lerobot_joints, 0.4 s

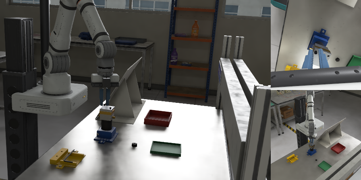R joints 40 19 118 0 43 25, 403 -285 949, 0 0 -100, 91 42 0, 14. Torso joints 479. Base. Camera 761 -1538 1349, -17 95 -25, 98 19 5
{"j1.pos": 39.6, "j2.pos": 18.7, "j3.pos": 118.2, "j4.pos": -0.1, "j5.pos": 42.8, "j6.pos": 25.3, "grip.pos": 13, "t1.pos": 479.2, "forward.pos": 0.0, "left.pos": 0.0, "turn_left.pos": 0.0}

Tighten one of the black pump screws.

{"j1.pos": 39.5, "j2.pos": 18.7, "j3.pos": 118.1, "j4.pos": -0.4, "j5.pos": 43.0, "j6.pos": -22.3, "grip.pos": 13, "t1.pos": 479.2, "forward.pos": 0.0, "left.pos": 0.0, "turn_left.pos": 0.0}
